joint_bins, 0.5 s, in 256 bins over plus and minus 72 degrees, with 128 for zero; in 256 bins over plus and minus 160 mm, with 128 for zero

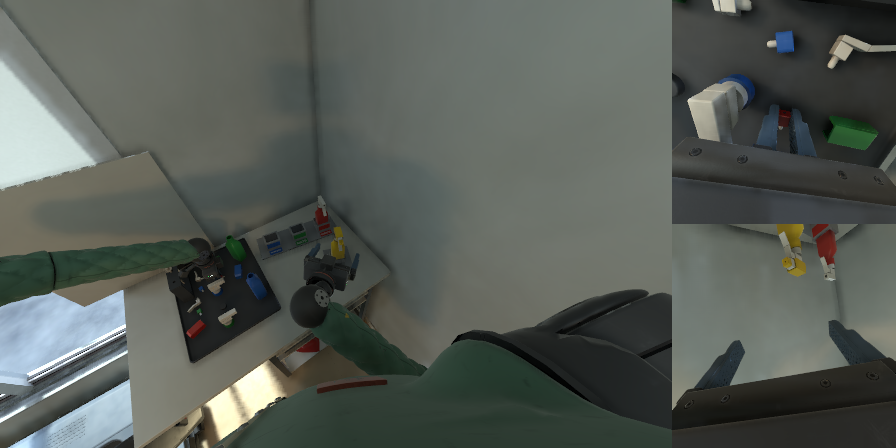R joints -7 13 -43 140 -63 -96 54, 491 -130 348, 78 -52 -36, 56 83 0, 110. L joints 73 44 -119 88 76 -50 -28, 726 327 19, 0 0 -100, 98 17 0, 15. Torso joints 944. Base. Camera 136 -19 901, 63 -19 -75, -29 -96 0

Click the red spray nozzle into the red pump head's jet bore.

128 128 128 128 128 128 128 255 134 127 131 137 127 119 154 21 128 128 128 128
